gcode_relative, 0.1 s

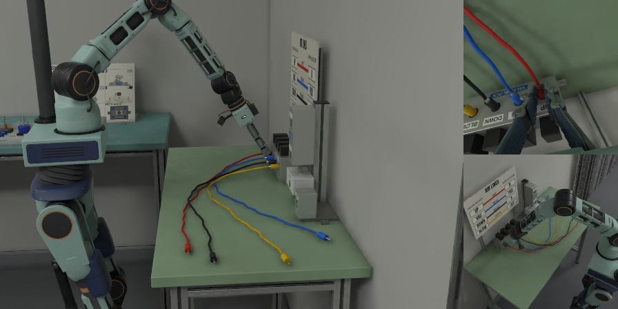R 641 169 921, 50 -5 -86, 11 99 0, 14. Base. Camera 225 -1653 1469, 15 94 -29, 99 -16 -1

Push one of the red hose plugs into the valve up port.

G91 G1 X0.0 Y0.0 Z0.0 A0.0 B-0.1 C-0.2 S27.6
